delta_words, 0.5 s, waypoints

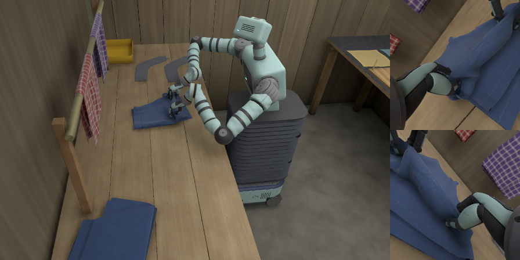R -102 1065 1506, -24 97 -7, -93 -25 -27, 4, tips 13 26 105, 18 42 105, 3 43 106. L -66 1057 1333, 1 100 0, 100 -1 1, 0, tips 19 -47 98, 18 -60 105, 1 -50 106. Base. Camera 1893, 2 66 75, 100 -4 0

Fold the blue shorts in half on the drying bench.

R left 1 down 4 tipaway 0 close 4t503533485i498484491m501492495 L down 2 tipaway 0t499482488i499521492m503514493 B500500500
